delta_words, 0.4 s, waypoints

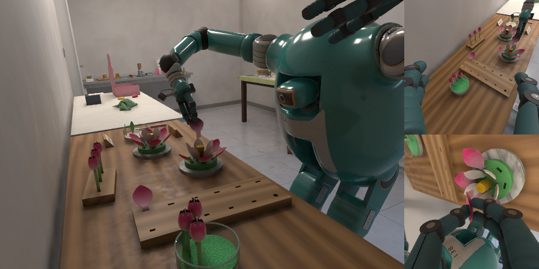R -38 224 855, 34 76 -55, -22 64 74, 0, tips 0 -7 146, 12 7 147, -12 7 147. L 176 -16 392, -76 50 42, 55 13 83, 126, tips 0 75 145, 12 -74 147, -12 -74 147. Base. Camera 1159, -2 31 95, 100 6 0

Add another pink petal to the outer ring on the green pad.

R left 10 down 35 away 54 tipaway 3 cw 2t500505498i500495498m500495498 L right 0 tipaway 0 B500500500
